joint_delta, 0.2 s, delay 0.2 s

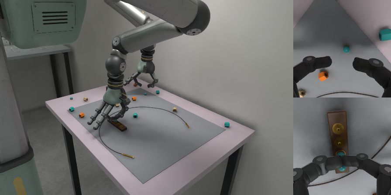R joints 72 8 -118 113 -67 -24 12, 267 -18 22, -7 0 -100, -100 -2 7, 0, tips 0 -9 126, 23 103 129, 0 6 128, -23 102 130. L joints 87 13 -126 75 -58 8 -76, 555 130 47, -5 5 -100, 65 -76 -7, 29, tips 0 25 129, 23 -103 129, 0 -22 130, -23 -102 129. Torso joints 890. Base. Camera -137 -668 487, 60 67 -43, 75 -66 2

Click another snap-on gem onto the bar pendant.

R486499491476515495479500t500522484i500491508m500466469r500491507 L500499500496499504498499t500500500i500500500m500500500r500500500 T499 B500500500
